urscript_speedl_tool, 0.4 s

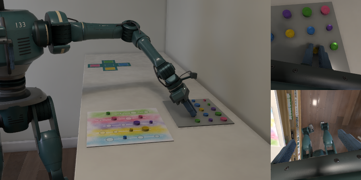R -446 229 880, 0 100 0, -90 0 -44, 110. L 240 487 1122, 56 82 -15, -26 0 -97, 15. Base. Camera 510, 0 33 95, 100 0 0

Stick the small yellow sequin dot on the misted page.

speedl(in_tool([0.000, 0.000, 0.000, 0.00, 0.00, 0.00]), a=5) # right
rq_move(0) # right
speedl(in_tool([0.003, 0.025, -0.064, 0.00, 0.00, 0.00]), a=5) # left
rq_move(232) # left
set_base([0.000, 0.000, 0.000])
